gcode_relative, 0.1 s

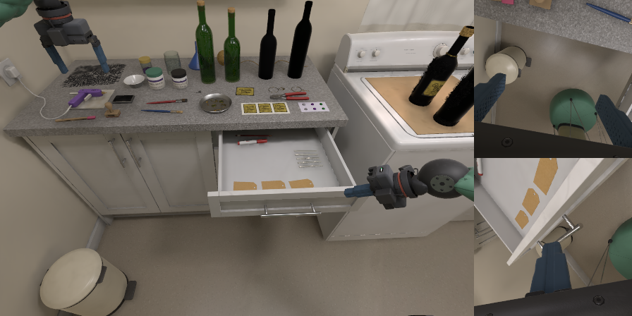R 478 -350 156, 33 61 -72, -44 -58 -69, 0. L 784 412 402, 0 0 -100, 0 -100 0, 110. Camera 138 -5 694, 68 -3 -74, -5 -100 0

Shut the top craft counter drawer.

T1 G91 G1 X-8.9 Y10.0 Z-17.4 A0.3 B-0.3 C0.4 S0.0
T2 G91 G1 X0.2 Y-0.4 Z0.0
